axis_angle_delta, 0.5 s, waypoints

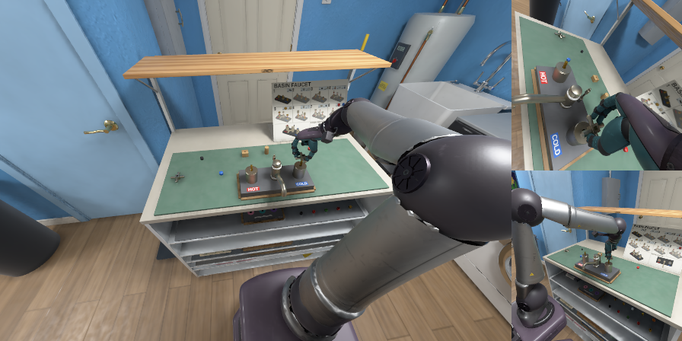R 490 -99 149, 0 0 -100, 74 67 0, 27, tips 14 25 124, 24 67 125, 7 66 125, -10 43 56, -22 41 51. Base. Head -7 46. Camera 21 142 579, 69 -9 -72, -13 -99 0

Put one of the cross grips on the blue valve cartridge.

position: 0.1 0.1 -0.5; rotation: 0.00 0.12 0.99 0.5; gripper: 1.0; thumb: 0.3 1.9 -0.5; index: -0.1 -1.0 -0.3; middle: -0.1 -0.9 -0.3; ring: 0.0 0.0 0.0; little: 0.0 0.0 0.0
base: 0.0 0.0 0.0
